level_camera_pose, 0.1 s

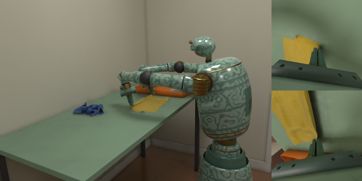R 116 515 1917, 33 94 -9, -80 33 50, 2. L -53 514 1646, 23 94 -24, -81 32 49, 2. Base. Camera 548, -1 24 97, 100 5 0
R529629729533594491420533550002 L487629662523594476419532549002 B500500500

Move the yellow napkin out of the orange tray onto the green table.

R527630731534594490420534549004 L484630663524594475420534549000
